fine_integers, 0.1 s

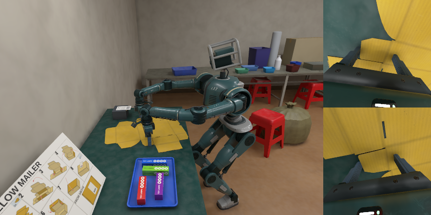R 604 -156 15, 0 4 -100, 2 100 4, 92. L 610 142 14, 0 -4 -100, -1 -100 4, 92. Base. Camera 765 1159 672, -22 -89 -39, -97 26 -4
60412,-15582,1521,254,31382,703,9165,60964,14243,1441,31010,-200,-35,9168,0,0,0

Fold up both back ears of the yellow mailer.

60360,-14682,3166,192,31281,2283,9000,60890,13314,2985,30004,-319,10,9000,4,0,0
